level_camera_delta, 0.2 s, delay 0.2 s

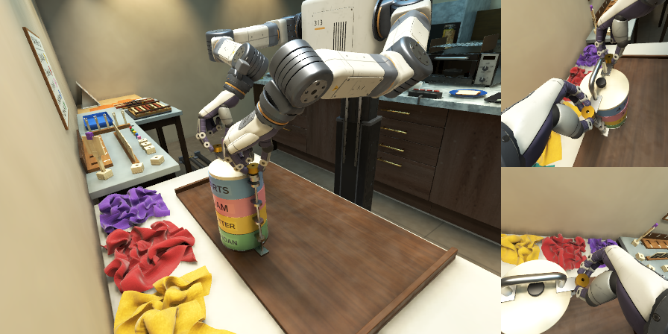R -109 238 636, 1 96 -27, -100 0 -3, 20, tips 15 29 124, 24 63 125, 7 65 125, -10 42 56, -22 42 51. L -18 236 494, 7 96 27, 97 1 -26, 19, tips 15 -31 124, 23 -66 125, 6 -64 125, -10 -41 57, -22 -41 51. Base. Camera 488, -4 43 90, 99 10 0

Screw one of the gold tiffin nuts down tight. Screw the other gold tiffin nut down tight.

R502498501500500500485t502510497i499495499m500493497r499501499l500500500 L500499502500500500485t501488497i499507498m500505498r499499499l500500500 B500500500
